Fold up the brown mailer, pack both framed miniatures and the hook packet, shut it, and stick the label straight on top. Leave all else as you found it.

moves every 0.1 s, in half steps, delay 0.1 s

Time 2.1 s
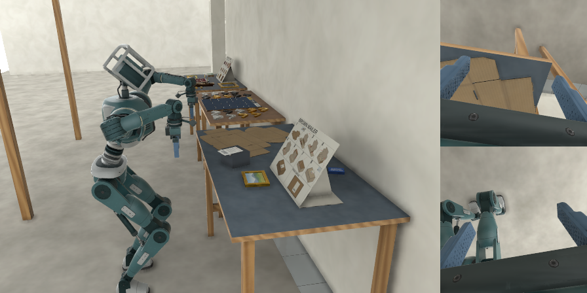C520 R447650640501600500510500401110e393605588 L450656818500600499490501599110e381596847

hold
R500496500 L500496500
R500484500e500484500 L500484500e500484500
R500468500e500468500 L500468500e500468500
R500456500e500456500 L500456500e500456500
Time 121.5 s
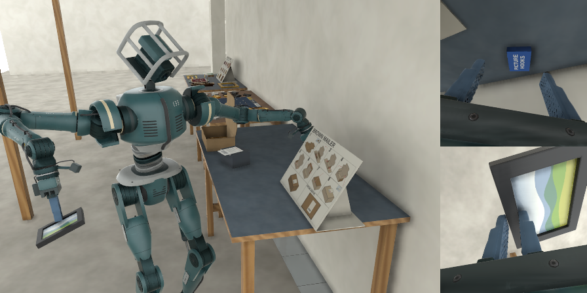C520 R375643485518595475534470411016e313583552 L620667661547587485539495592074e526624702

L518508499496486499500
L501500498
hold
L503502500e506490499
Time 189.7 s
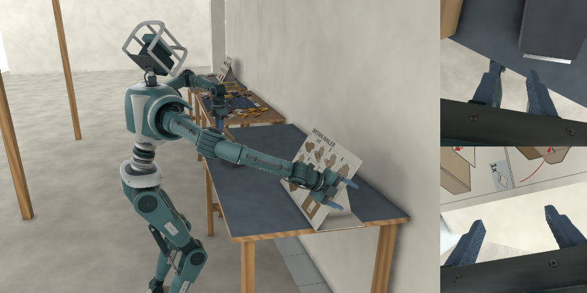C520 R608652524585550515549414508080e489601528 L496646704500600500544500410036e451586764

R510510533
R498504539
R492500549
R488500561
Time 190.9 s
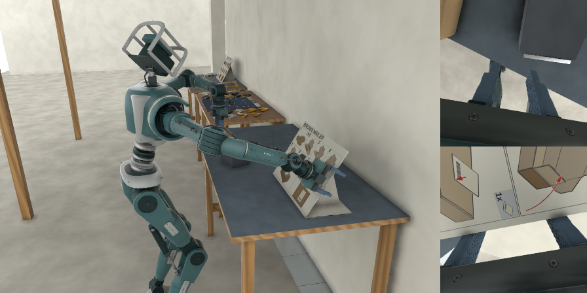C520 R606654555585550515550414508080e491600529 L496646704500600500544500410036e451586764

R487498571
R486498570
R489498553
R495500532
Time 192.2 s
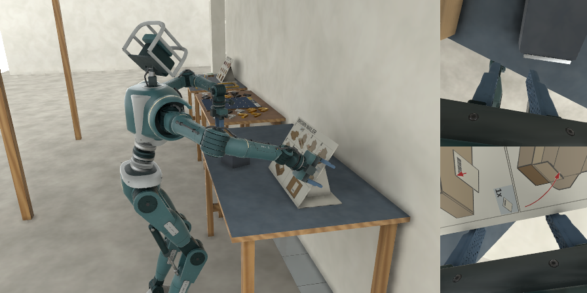C520 R601653570585550515549413509080e493601530 L496647704500600500544500410036e451586764

R431456449
R423450465
R419450477
R415450482
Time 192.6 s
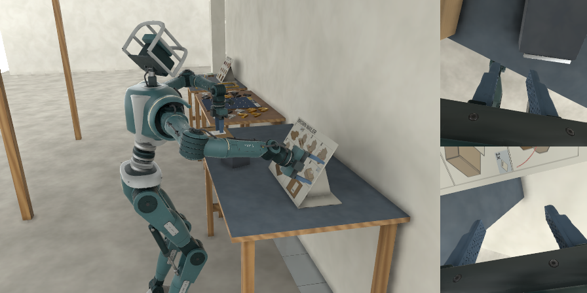C520 R586643561585550515549413509080e476600522 L496646704500600500544500410036e451586764

R414450483
R430458489
R464478494
hold
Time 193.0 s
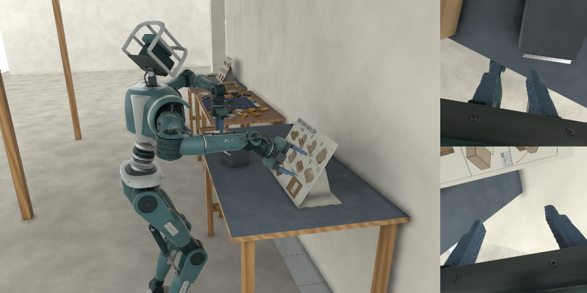C520 R570634558585550515549413509080e457598517 L496646704500600500544500410036e451586764

hold
hold
hold
hold
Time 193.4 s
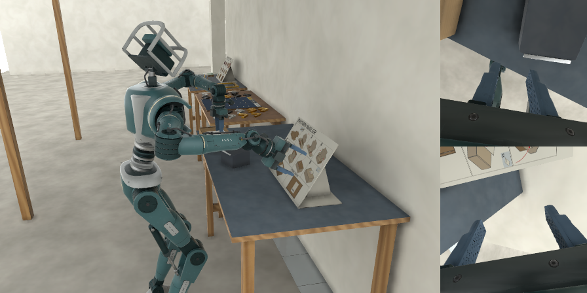C520 R570634558585550515549413509080e456598517 L496646704500600500544500410036e451586764

hold
hold
hold
hold
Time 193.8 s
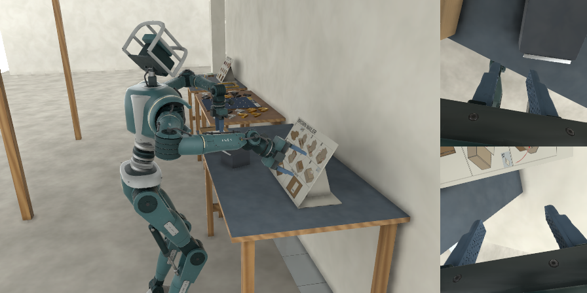C520 R570634558585550515549413509080e456598517 L496646704500600500544500410036e451586764

hold
hold
hold
hold
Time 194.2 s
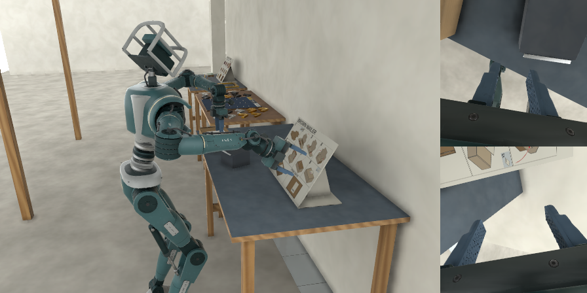C520 R570634558585550515549413509080e456598517 L496646704500600500544500410036e451586764

done
